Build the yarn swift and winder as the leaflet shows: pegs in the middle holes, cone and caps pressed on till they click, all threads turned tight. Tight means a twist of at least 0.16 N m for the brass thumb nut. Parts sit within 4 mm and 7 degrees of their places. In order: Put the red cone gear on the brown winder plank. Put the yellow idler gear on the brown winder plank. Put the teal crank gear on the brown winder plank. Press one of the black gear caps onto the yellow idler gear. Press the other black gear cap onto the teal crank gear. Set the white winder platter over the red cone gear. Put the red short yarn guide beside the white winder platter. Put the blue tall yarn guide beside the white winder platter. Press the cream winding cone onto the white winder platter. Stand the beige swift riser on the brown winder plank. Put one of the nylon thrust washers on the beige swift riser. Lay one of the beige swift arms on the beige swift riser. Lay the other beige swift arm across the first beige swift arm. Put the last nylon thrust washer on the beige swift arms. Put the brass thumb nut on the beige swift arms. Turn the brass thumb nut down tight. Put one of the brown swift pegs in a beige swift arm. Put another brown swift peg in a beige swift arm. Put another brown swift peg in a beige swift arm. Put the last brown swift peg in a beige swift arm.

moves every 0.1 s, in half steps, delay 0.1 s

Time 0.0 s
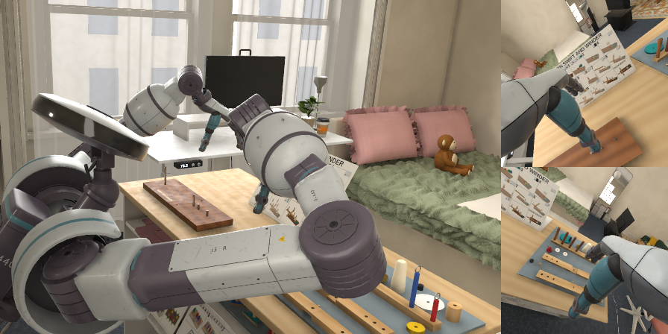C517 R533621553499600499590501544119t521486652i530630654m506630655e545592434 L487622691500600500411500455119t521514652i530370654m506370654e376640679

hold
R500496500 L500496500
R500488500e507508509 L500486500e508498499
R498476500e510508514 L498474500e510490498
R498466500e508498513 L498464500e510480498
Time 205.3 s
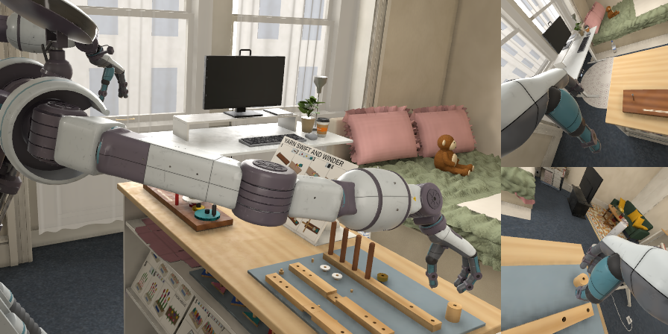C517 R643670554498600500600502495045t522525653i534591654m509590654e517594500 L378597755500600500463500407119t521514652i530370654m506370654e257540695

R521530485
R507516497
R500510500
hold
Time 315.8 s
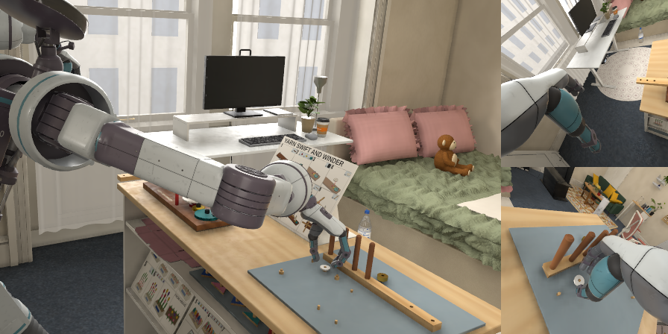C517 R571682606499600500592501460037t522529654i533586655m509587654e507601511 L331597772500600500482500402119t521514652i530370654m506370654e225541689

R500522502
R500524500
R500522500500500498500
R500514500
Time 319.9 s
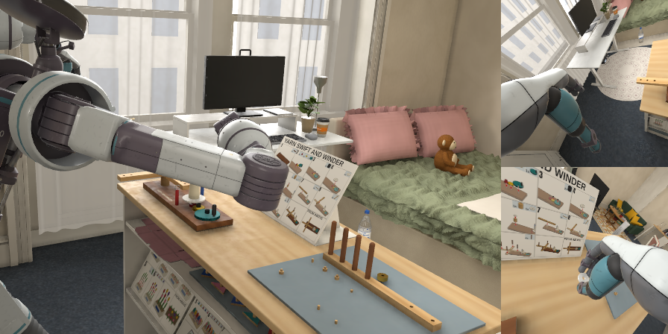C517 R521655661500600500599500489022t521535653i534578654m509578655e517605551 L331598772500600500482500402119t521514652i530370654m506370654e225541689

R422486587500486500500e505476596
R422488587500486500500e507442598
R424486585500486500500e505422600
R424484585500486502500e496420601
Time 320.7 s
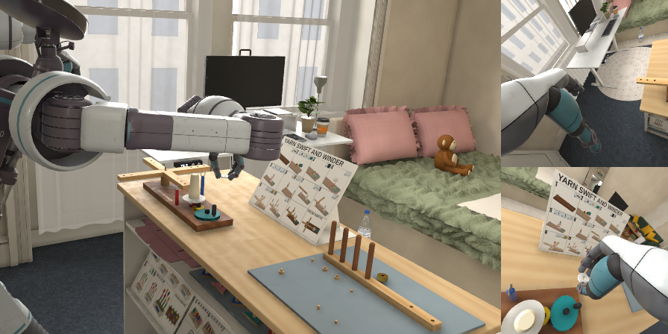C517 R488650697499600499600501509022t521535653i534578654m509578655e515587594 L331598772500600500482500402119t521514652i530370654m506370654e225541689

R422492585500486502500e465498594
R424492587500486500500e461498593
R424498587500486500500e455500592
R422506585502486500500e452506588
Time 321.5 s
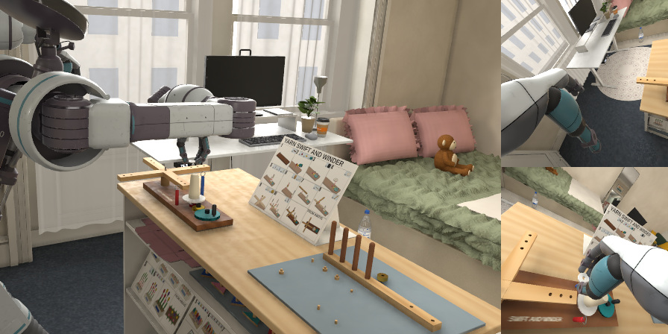C517 R455650733499600499596501529022t521535653i534578654m509578655e497585633 L331598772500600500482500402119t521514652i530370654m506370654e225541689

R427532582502486500500e436518571
R431528578502488500500e437516565
R436526571502488500500e441516556
R446522560502490500500
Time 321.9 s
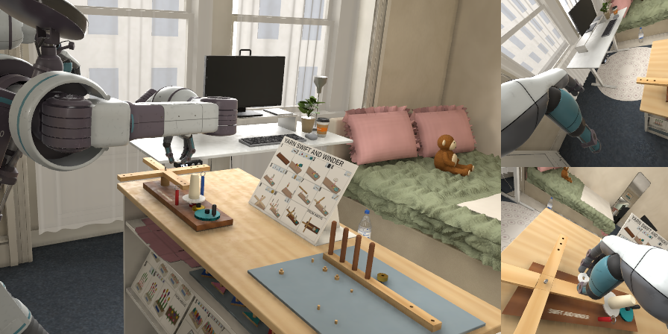C517 R440656750499600498593501538022t521535653i534578654m509578655e483588648 L331597772500600500482500402119t521514652i530370654m506370654e225540689

R458516548504492501500e458526534
R468518534504494501500e468528525
R480518521
R492516513502498500500
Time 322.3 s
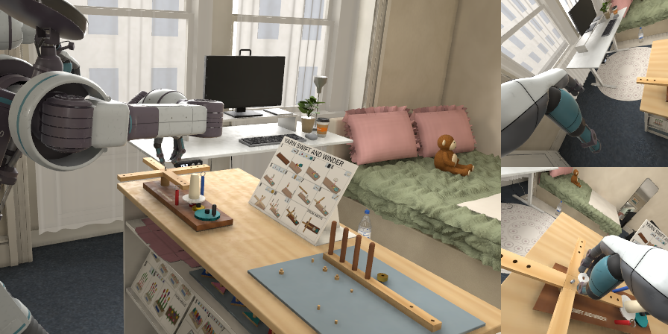C517 R430660761499600499590502543022t521535653i534578654m509578655e473593656 L331598772500600500482500402119t521514652i530370654m506370654e225541689

R495520505
R498516502
R500510500
hold
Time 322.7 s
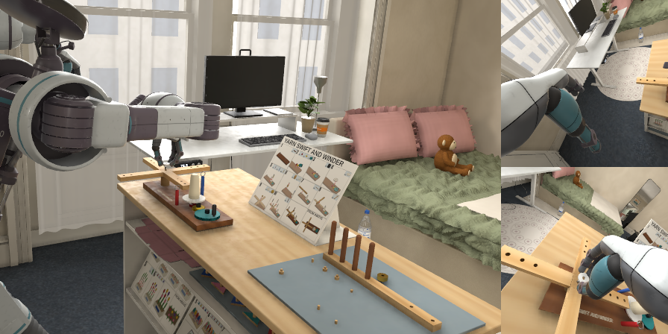C517 R428663763499600499590501544022t521535653i534578654m509578655e471595657 L331597772500600500482500402119t521514652i530370654m506370654e225541689

hold
hold
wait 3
R500502500
R498504500
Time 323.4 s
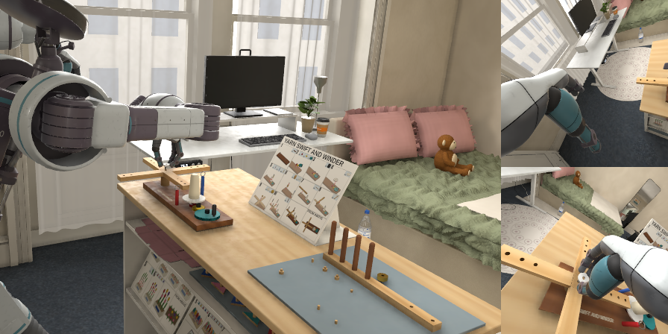C517 R429664763499600499590501544022t521535653i534578654m509578655e471595657 L331597772500600500482500402119t521514652i530370654m506370654e225541689

R496506499
hold
R498504500
R500504500e498514500
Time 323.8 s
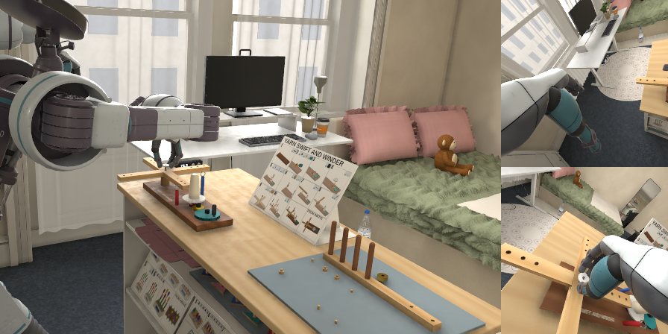C517 R428665762499600499590501544022t521535653i534578654m509578655e471596657 L331597772500600500482500402119t521514652i530370654m506370654e225541689

R500504500e498524498
R500504500e498526498
R500504500e498520498
R500504500
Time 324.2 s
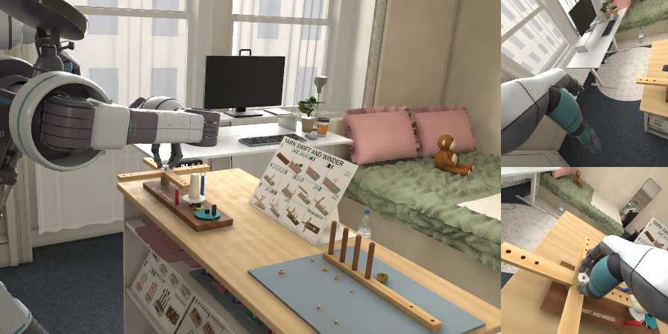C517 R428665762499600499590501544022t521535653i534578654m509578655e471600657 L331597772500600500482500402119t521514652i530370654m506370654e225541689

R500504500
R500510500
R500510500
hold
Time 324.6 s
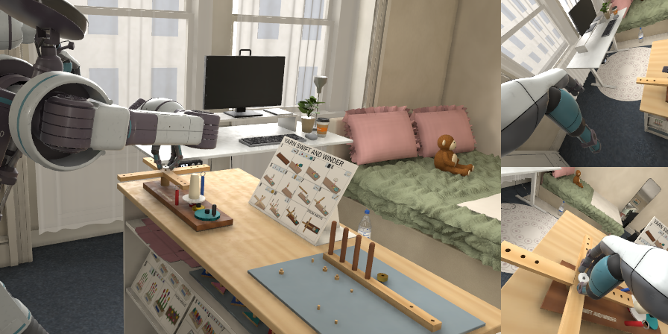C517 R428667762499600499590501544022t521535653i534578654m509578655e471602657 L331597772500600500482500402119t521514652i530370654m506370654e225541689

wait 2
Rt500502500i499499500m500499500
Rt499500500i500499500m500499500
Rt500499500i500501500m500501500
hold
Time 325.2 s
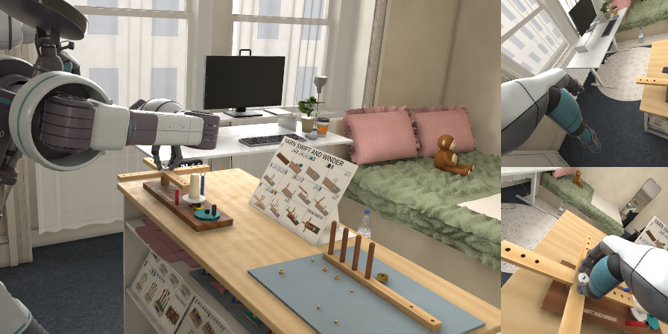C517 R428667762499600499590501544023t521534654i534578655m509578655e471602656 L331597772500600500482500402119t521514652i530370654m506370654e225541689

Rt500499500i500502500m500502500
Rm500502500
Rt500498500i500502500m500502500
Rt500499500i500502500m500502500
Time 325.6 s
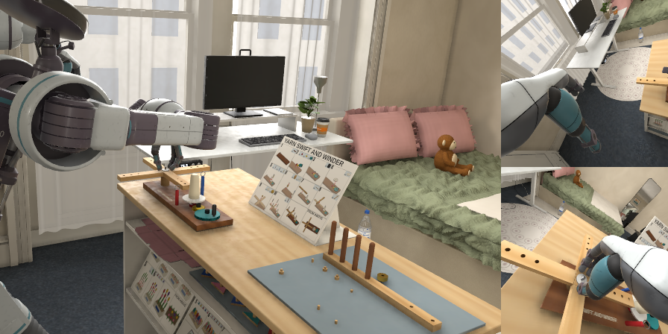C517 R428667762499600499590501544026t521533654i534580655m509581655e471602656 L331597772500600500482500402119t521514652i530370654m506370654e225541689

Rt501500500
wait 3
R500498500t500498500i500503500m500503500
R500496500t500500499i500501500m500501500
R505486497t500497500i500504500m500504500
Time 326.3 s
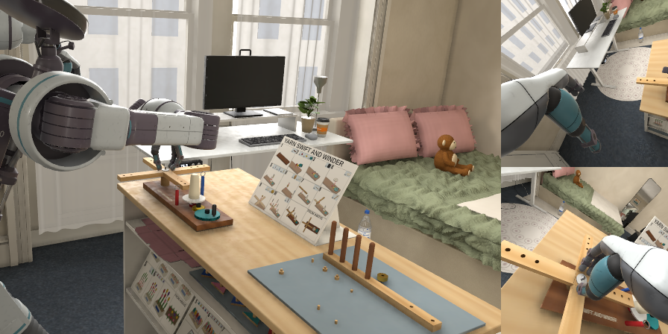C517 R428667762499600499590501544031t521532654i534583655m509584655e471602656 L331597772500600500482500402119t521514652i530370654m506370654e225541689

R512476490500504500500t500495500i500505500m500504500
R531466472500508500500
R550462455500512500500e544480466
R568462438500516500500t500499500e558480454
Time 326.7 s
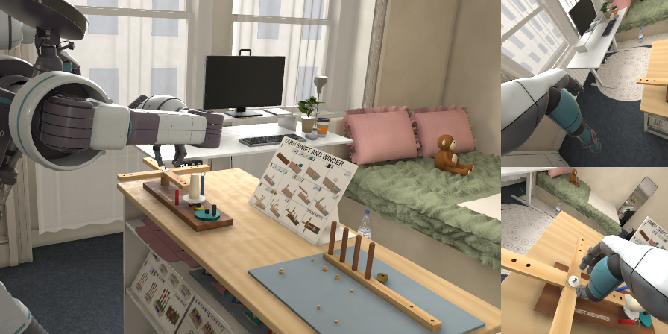C517 R432661759499600500591501541039t521528653i534588655m509588655e474600655 L331598772500600500482500402119t521514652i530370654m506370654e225541689

R578462429500518500500e563480445
R583466424498520500500e564482441
R582462426498522500500e562452441
R582468426498522500500e558444438
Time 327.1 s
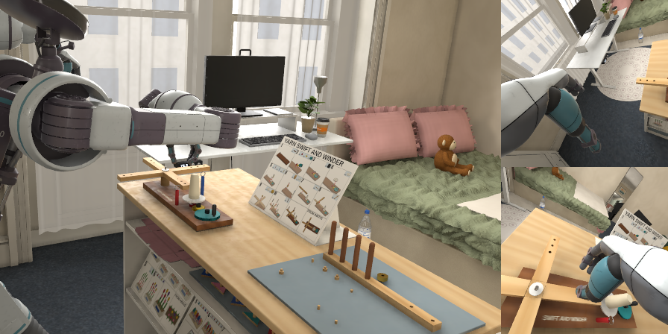C517 R448654744499600501596501528040t521527653i534588655m509588655e487596643 L331597772500600500482500402119t521514652i530370654m506370654e225541689

R583466424498520500500e555424436
R585476422496520499500e551414435
R587482421496522499500e547434430
R587492421498522502500e544450428
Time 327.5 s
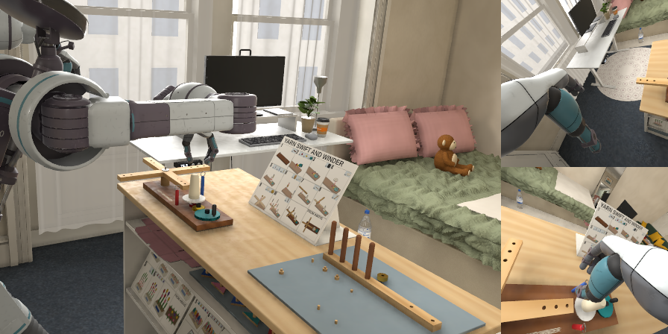C517 R466648728500600500599500513040t521527653i534588655m509588655e499581630 L331598772500600500482500402119t521514652i530370654m506370654e225541689

R587496423498522502500e540454425
R587500421498522500500e536470427
R587498421498522500500e534488422
R587502421498522500500e533498420
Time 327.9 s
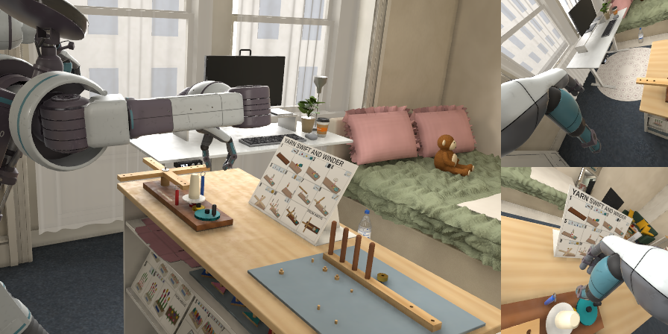C517 R484647712500600500600500498040t521527653i534588655m509588655e508573614 L331597772500600500482500402119t521514652i530370654m506370654e225541689

R587502421498522500500e531500418
R585502422498520500500e527502419
R585500422500520500500e523502421
R585500422500522500500e521500418
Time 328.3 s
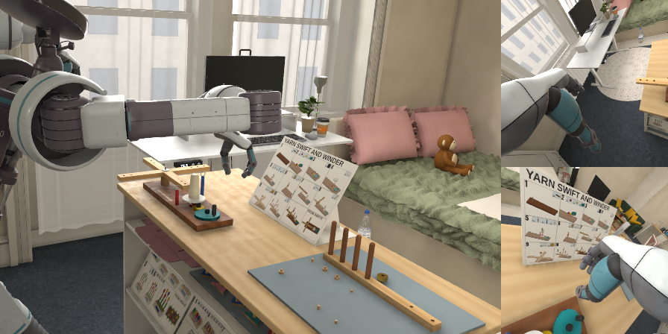C517 R503647695499600500598501482040t521527653i534588655m509588655e515573596 L331597772500600500482500402119t521514652i530370654m506370654e225541689

R585504420498522500500e516502424
R585500422498522500500e514502423
R587498423500522500500e510498425
R585504420498520500500e507504426
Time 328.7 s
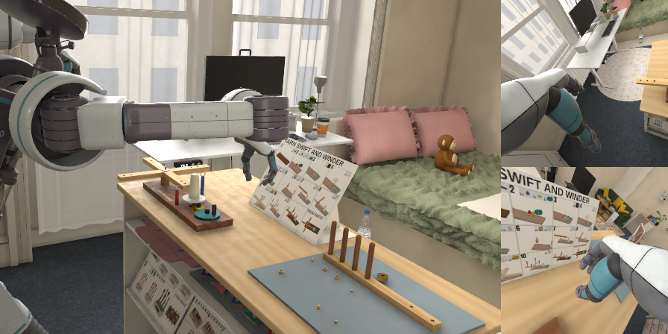C517 R521647679499600500594501467040t521527653i534588655m509588655e518573579 L331597772500600500482500402119t521514652i530370654m506370654e225540689

R587498423500520498500e505502432
R585502420500522500500e502502434
R585502420498522500500e500500433
R585496422500522498500e499502443
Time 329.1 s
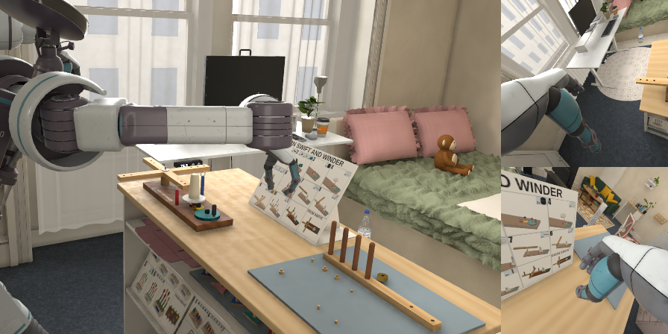C517 R539648662499600500588501453040t521527653i534588655m509588655e520574564 L331597772500600500482500402119t521514652i530370654m506370654e225541689

R583504422498520498500e498508447
R585502422500520500500e496504447
R587498423500522500500e495500453
R585502420500522498500e495504455
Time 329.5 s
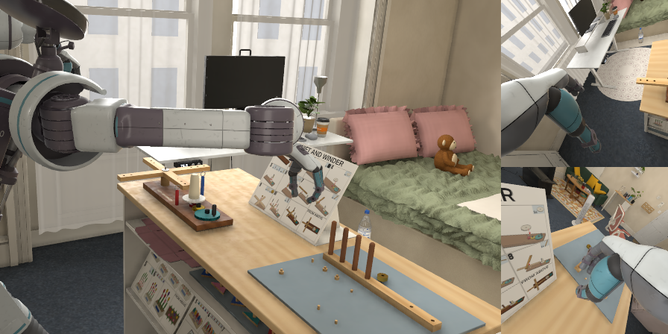C517 R557648646499600500580501440040t521527653i534588655m509588655e519574552 L331597772500600500482500402119t521514652i530370654m506370654e225540689

R585502420498522498500e494504459
R585498422500520498500e495502467
R585500422500520500500e495504469
R585504422500522498500e497504479
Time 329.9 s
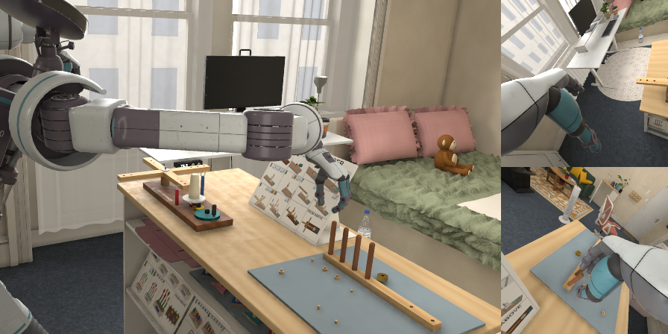C517 R576648629499600500569501428040t521527653i534588655m509588655e518575543 L331597772500600500482500402119t521514652i530370654m506370654e225540689

R585506420498522498500e497502483
R583512424498520498500
R578526427500520498500
R571548434500518498500
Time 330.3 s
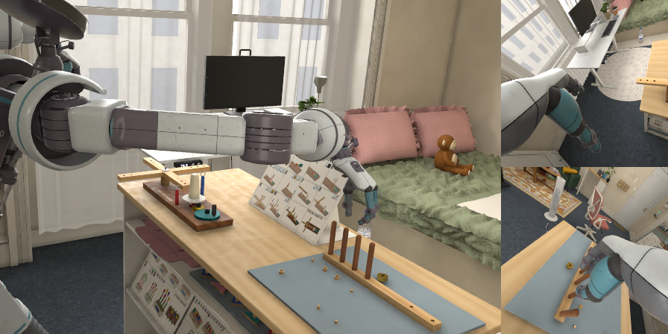C517 R594650613499600500557501418040t521527653i534588655m509588655e518576540 L331597772500600500482500402119t521514652i530370654m506370654e225540689

R566564441498516498500e502524512
R554582452498512498500e503536517
R545592460500510498500
R533592469500508498500
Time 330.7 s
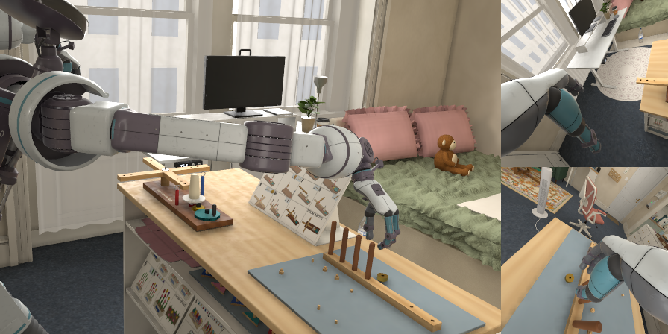C517 R607664601499600500548501412040t521527653i534588655m509588655e518582542 L331598772500600500482500402119t521514652i530370654m506370654e225541689

R526578478500506498500
R514558490
R505536497498502498500
R500516502
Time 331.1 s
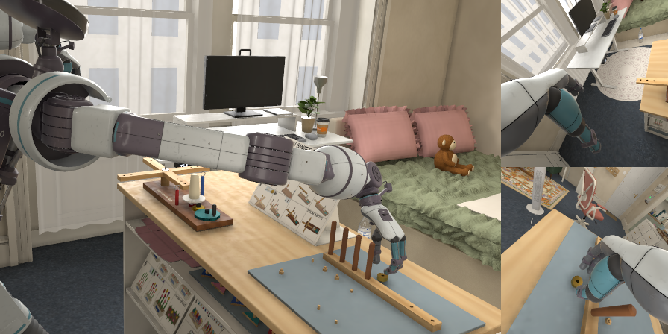C517 R612679596499600500545501410040t521527653i534588655m509588655e518590546 L331597772500600500482500402119t521514652i530370654m506370654e225541689

R498506502500500498500
hold
R500500500
hold
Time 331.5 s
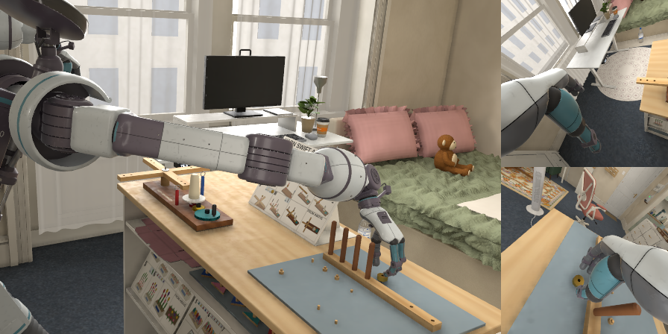C517 R611680597500600500544500410040t521527653i534588655m509588655e518591546 L331597772500600500482500402119t521514652i530370654m506370654e225541689

hold
R500504500
R500510500
R500520500
R502528500e500506512
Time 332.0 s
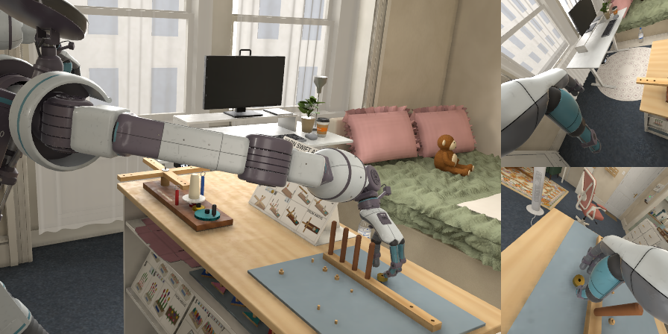C517 R611681597500600500544500410040t521527653i534588655m509588655e518592547 L331597772500600500482500402119t521514652i530370654m506370654e225541689

R502530500
R500524500
R498516500
R500504500
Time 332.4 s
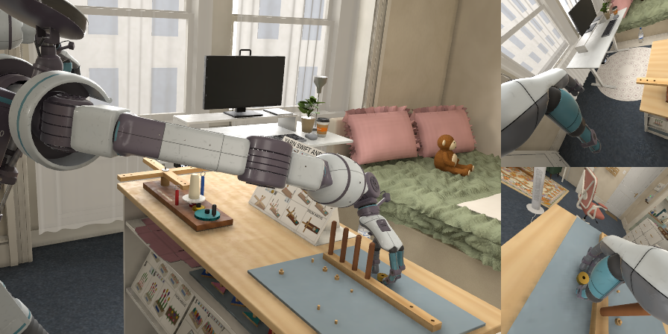C517 R611687597500600500544500410040t521527653i534588655m509588655e518593549 L331598772500600500482500402119t521514652i530370654m506370654e225540689

hold
Rt500502500i500498500m500497500
Rt500506500i500495500m500494500
Ri500495500
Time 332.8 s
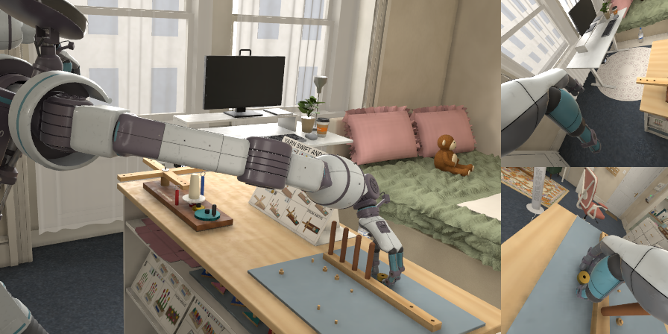C517 R611687597500600500544500410040t521528653i534588655m509588655e518594549 L331597772500600500482500402119t521514652i530370654m506370654e225540689

Rt500506500i500494500m500494500
Rt500506500i500494500m500494500
Rt500506500i500494500m500494500
Rt500507499i499494499m500494499
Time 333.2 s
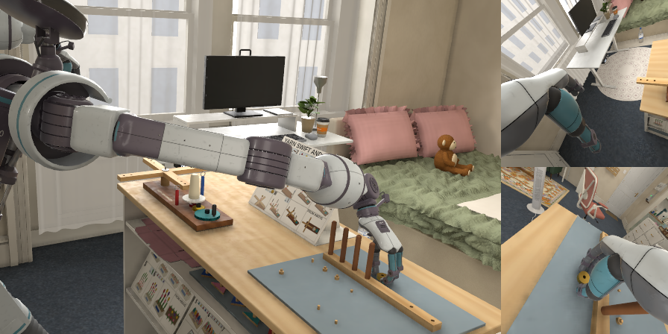C517 R611687597500600500544500410029t521531654i534581655m509580655e518594549 L331598772500600500482500402119t521514652i530370654m506370654e225540689

Rt500505499i499494500m500499499
Rt501507498i499498499m500498499
Rt501512497i499497499m500496498
Rt502516496i499495498m500494498
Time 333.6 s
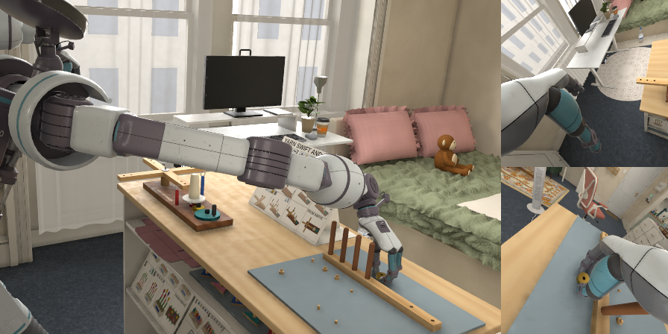C517 R611687597500600501544501410025t521532654i534577655m509577655e518594549 L331598772500600500482500402119t521514652i530370654m506370654e225540689

hold
Rt501514497
hold
hold
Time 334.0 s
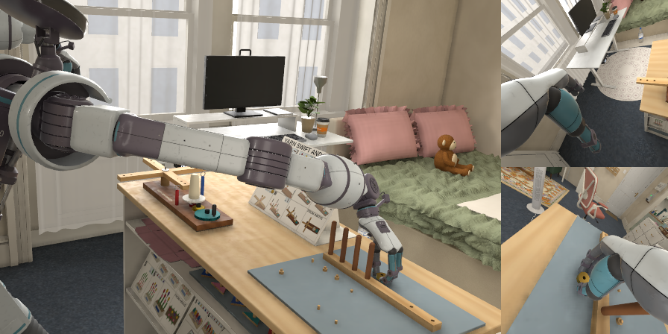C517 R611687597500600500544500410023t521534653i534578655m509576654e518594549 L331597772500600500482500402119t521514652i530370654m506370654e225540689

hold
R500498498
R500484498
R500466502
R493444509500496500500
R483430516500492500500
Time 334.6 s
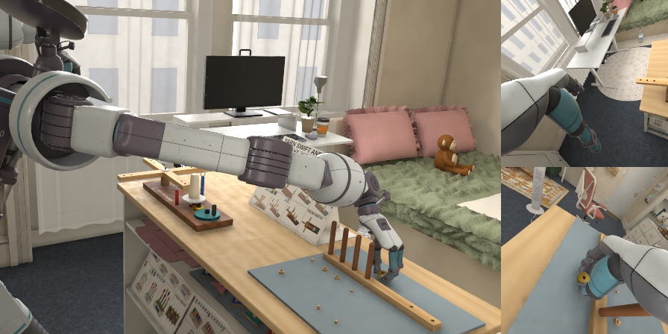C517 R612684596500600500544500410023t521534653i534578655m509577655e518592547 L332597772500600500482500402119t521514652i530370654m506370654e225540689

R474414524500488500500e499458469
R463406533500484502500e497454467
R455404542500482502500e496458471
R450410545500478502500e494464471
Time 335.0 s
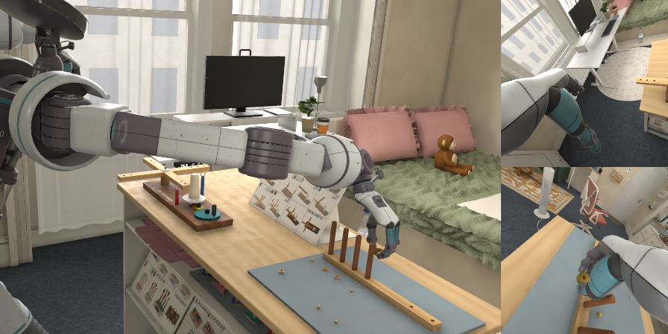C517 R606667601500600500552500414023t521534653i534578655m509577655e518584541 L331597772500600500482500402119t521514652i530370654m506370654e225541689

R443426554500474502500e495470477
R434444561500470502500e497476483
R424466571500466502500e498484490
R419480576500464502500e499490496
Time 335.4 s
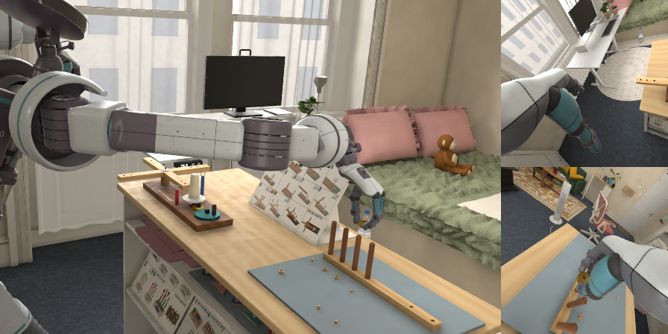C517 R596652610500600500564500423023t521534653i534578655m509577655e517578535 L331597772500600500482500402119t521514652i530370654m506370654e225541689

R415494578500464502500e500496502
R415494580500464500500e501496506
R413498579500462502500e502496510
R413502579500462502500e504498515
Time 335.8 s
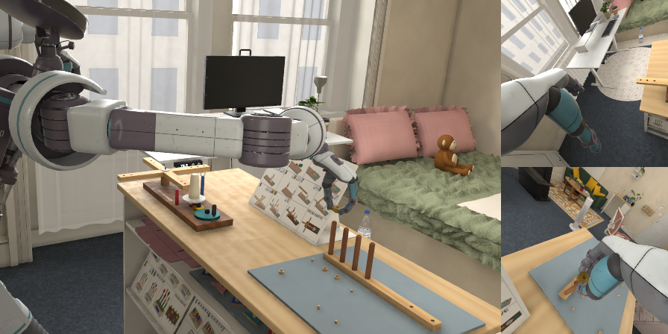C517 R577648628501600499584499445023t521534653i534578655m509577655e517576535 L331597772500600500482500402119t521514652i530370654m506370654e225540689

R416498582502462502500e505492523
R415498580502462502500
R415498580502462502500
R413500579500462502500e507498535
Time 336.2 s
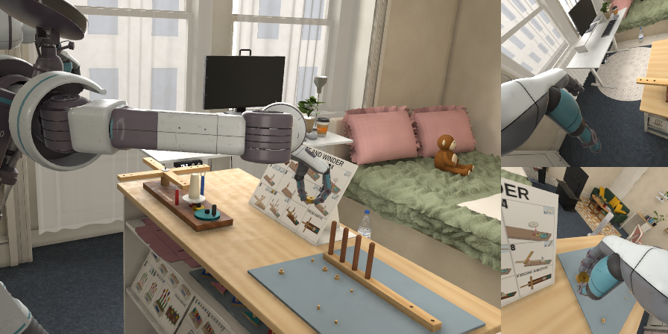C517 R558647645500600499596500470023t521534653i534578655m509577655e518575540 L331597772500600500482500402119t521514652i530370654m506370654e225540689

R415500580500462502500t500513497e506494539
R415498580502462502500e505494543
R415498580502462502500e505496545
R415500578502462500500e504498549
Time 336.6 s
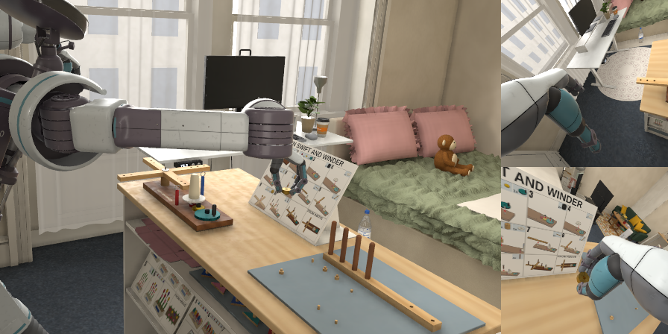C517 R540647662500600499600500498023t521534653i534578655m509577655e519574548 L331597772500600500482500402119t521514652i530370654m506370654e225540689

R415498578502462500500e502496551
R415500578500462502500e502498555
R415498580502462502500e501498559
R415502580502462502500e501500561
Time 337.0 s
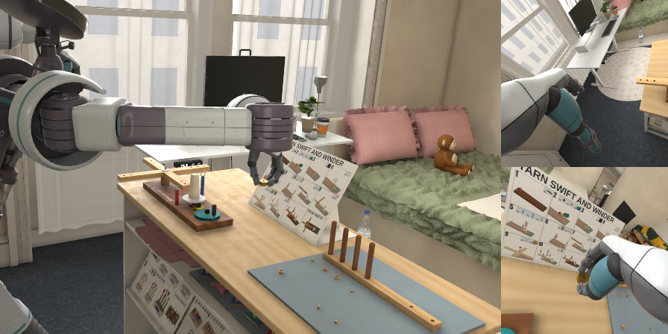C517 R522647678500600499597500526023t521534653i534578655m509577655e519574559 L331597772500600500482500402119t521514652i530370654m506370654e225540689

R415498578502462500500e499498561
R417494580502462500500e496496562
R415496580502464500500e493498568
R415500578500464502500e491500569
